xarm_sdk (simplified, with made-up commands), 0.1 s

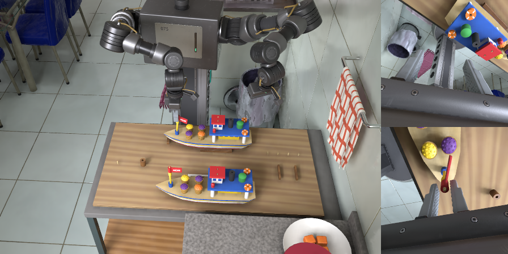R 440 48 161, 0 0 -100, 99 13 0, 21. L 404 377 276, -36 -17 -92, 49 -87 -2, 70. Base. Camera 1661 355 1328, -70 -14 -70, -19 98 -1
right.set_servo_cartesian([439.8, 48.3, 161.3, 180.0, 0.0, 97.7])
right.set_gripper_position(162)
left.set_servo_cartesian([403.5, 377.2, 275.5, -178.5, 23.2, 29.8])
left.set_gripper_position(541)
base.move(0.0, 0.0, 0.0)

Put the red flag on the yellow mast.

right.set_servo_cartesian([437.1, 65.2, 161.2, 180.0, 0.0, 97.3])
left.set_servo_cartesian([403.5, 377.3, 275.5, -178.5, 23.2, 29.8])
